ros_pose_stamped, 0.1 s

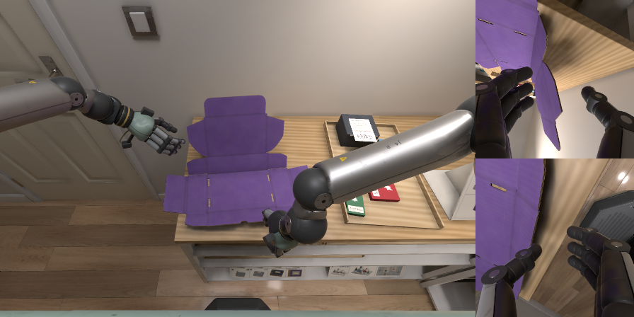R 359 -97 857, 26 13 -96, -84 -45 -29, 34, tips 0 -27 145, 23 25 147, 0 25 147, -23 25 146. L 634 205 949, 15 -69 -71, 94 32 -11, 65, tips 0 46 145, 23 -37 146, 0 -37 146, -23 -37 146. Base. Head 0 53. Camera 131 2 1506, 60 0 -80, 0 -100 0
right_pose: {position: {x: 0.3594, y: -0.0972, z: 0.8572}, orientation: {x: -0.849, y: 0.507, z: -0.079, w: 0.125}}
right_gripper: {position: 0.0341}
right_thumb: {thumb_x: 0.0000, thumb_y: -0.0268, thumb_z: 0.1449}
right_index: {index_x: 0.0230, index_y: 0.0247, index_z: 0.1468}
right_middle: {middle_x: 0.0000, middle_y: 0.0249, middle_z: 0.1470}
right_ring: {ring_x: -0.0230, ring_y: 0.0250, ring_z: 0.1464}
left_pose: {position: {x: 0.6338, y: 0.2054, z: 0.9490}, orientation: {x: 0.522, y: 0.763, z: -0.263, w: 0.278}}
left_gripper: {position: 0.0654}
left_thumb: {thumb_x: 0.0000, thumb_y: 0.0459, thumb_z: 0.1451}
left_index: {index_x: 0.0230, index_y: -0.0371, index_z: 0.1465}
left_middle: {middle_x: 0.0000, middle_y: -0.0371, middle_z: 0.1464}
left_ring: {ring_x: -0.0230, ring_y: -0.0365, ring_z: 0.1464}
base: {forward: 0.0000, left: 0.0000, turn_left: 0.000}
head: {pan: 0.000, tilt: 0.920}

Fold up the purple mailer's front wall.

right_pose: {position: {x: 0.3538, y: -0.0720, z: 0.8577}, orientation: {x: -0.818, y: 0.549, z: -0.093, w: 0.140}}
right_thumb: {thumb_x: 0.0000, thumb_y: -0.0270, thumb_z: 0.1449}
right_index: {index_x: 0.0230, index_y: 0.0246, index_z: 0.1467}
right_middle: {middle_x: 0.0000, middle_y: 0.0250, middle_z: 0.1469}
right_ring: {ring_x: -0.0230, ring_y: 0.0251, ring_z: 0.1464}
left_pose: {position: {x: 0.6091, y: 0.1956, z: 0.9474}, orientation: {x: 0.474, y: 0.809, z: -0.239, w: 0.254}}
left_gripper: {position: 0.0650}
left_thumb: {thumb_x: 0.0000, thumb_y: 0.0439, thumb_z: 0.1451}
left_index: {index_x: 0.0230, index_y: -0.0380, index_z: 0.1464}
left_middle: {middle_x: 0.0000, middle_y: -0.0381, middle_z: 0.1463}
left_ring: {ring_x: -0.0230, ring_y: -0.0384, ring_z: 0.1465}
base: {forward: -0.0002, left: 0.0000, turn_left: 0.000}
head: {pan: 0.003, tilt: 0.920}
